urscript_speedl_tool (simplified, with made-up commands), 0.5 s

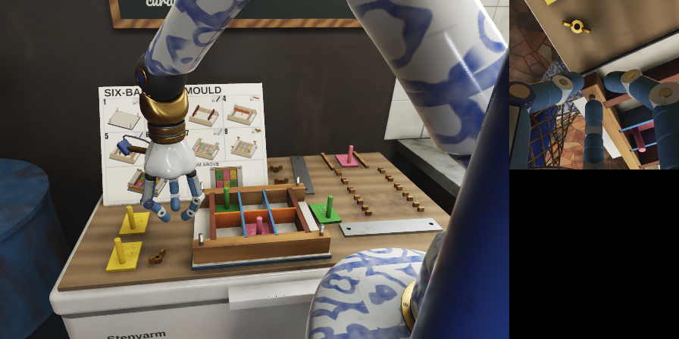R -145 356 518, -3 100 3, 74 0 67, 23, tips 0 -19 146, 17 10 147, -17 10 147. Base. Camera 1336, 0 46 89, 100 -1 0

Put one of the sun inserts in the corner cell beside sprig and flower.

speedl(in_tool([0.099, -0.168, 0.023, -0.02, -0.08, 0.13]), a=5)
rq_move(213)
set_thumb([0.000, 0.000, 0.000])
set_index([0.000, 0.000, 0.000])
set_middle([0.000, 0.000, 0.000])
set_base([0.000, 0.000, 0.000])
